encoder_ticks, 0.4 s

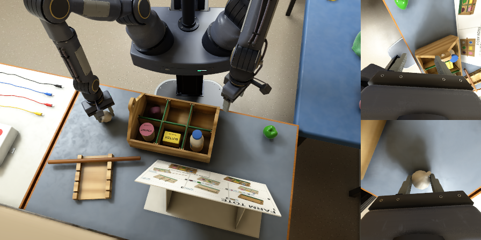R joints 19 41 -16 123 -15 5 -48, 343 -334 826, 9 5 -99, 54 -84 0, 47. L joints -40 19 -32 125 -14 40 70, 359 168 1013, 5 -2 -100, 78 -63 5, 75. Torso joints 590. Base. Camera 860 35 1892, -43 -5 -90, -5 100 -3
2260,2512,1861,3444,1872,2102,1500,47,1597,2266,1680,3466,1890,2499,2847,75,590,0,0,2048

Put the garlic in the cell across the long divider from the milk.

2257,2503,1861,3448,1872,2106,1500,45,1608,2262,1675,3470,1882,2491,2832,75,590,0,0,2048
